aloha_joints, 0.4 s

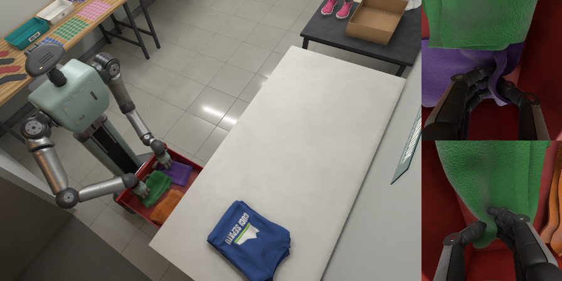R joints 54 31 -101 92 -58 -28 149, 379 -128 702, -4 6 -100, 100 -7 -4, 8, tips 0 -16 144, 23 2 145, 0 9 146, -23 4 145. L joints -9 -1 -22 95 18 -89 3, 374 93 701, -5 -5 -100, -100 1 5, 11, tips 0 17 144, 23 -4 144, 0 -12 146, -23 -4 144. Torso joints 814. Base. Camera 1263 -291 2266, -40 37 -84, 82 56 -14
[-0.149, -0.019, -0.386, 1.661, 0.320, -1.552, 0.051, 0.09, 0.000, 0.017, 0.144, 0.023, -0.004, 0.144, 0.000, -0.012, 0.146, -0.023, -0.004, 0.144, 0.944, 0.548, -1.767, 1.611, -1.008, -0.483, 2.595, 0.06, 0.000, -0.016, 0.144, 0.023, 0.002, 0.145, 0.000, 0.009, 0.146, -0.023, 0.004, 0.145, 0.814, 0.000, 0.000, 0.000]

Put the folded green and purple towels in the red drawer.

[-0.120, -0.043, -0.376, 1.616, 0.315, -1.556, 0.049, 0.00, 0.000, -0.003, 0.134, 0.023, 0.003, 0.141, 0.000, 0.001, 0.141, -0.023, 0.003, 0.141, 0.948, 0.549, -1.760, 1.572, -1.014, -0.439, 2.565, 0.00, 0.000, 0.003, 0.134, 0.023, -0.007, 0.141, 0.000, -0.004, 0.141, -0.023, -0.004, 0.141, 0.814, 0.000, 0.000, 0.000]
